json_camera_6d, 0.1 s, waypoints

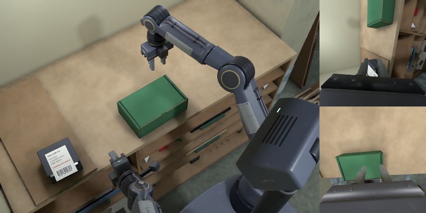R -8 -160 1354, 1 55 84, 81 -49 32, 40. L -147 170 1173, -42 -35 84, 26 84 48, 28. Base. Camera 1239, -1 -55 -83
{"right": {"position": [-0.008, -0.160, 1.354], "rotation": [-0.586, -0.674, 0.450, 0.810, -0.493, 0.316], "gripper": 0.040}, "left": {"position": [-0.147, 0.170, 1.173], "rotation": [0.868, -0.424, 0.259, 0.265, 0.835, 0.482], "gripper": 0.028}, "base": [0.000, 0.000, 0.000]}

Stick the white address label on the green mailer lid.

{"right": {"position": [-0.008, -0.160, 1.355], "rotation": [-0.586, -0.677, 0.446, 0.810, -0.492, 0.318], "gripper": 0.040}, "left": {"position": [-0.132, 0.197, 1.212], "rotation": [0.916, -0.373, 0.145, 0.315, 0.895, 0.316], "gripper": 0.028}, "base": [0.000, 0.000, 0.000]}
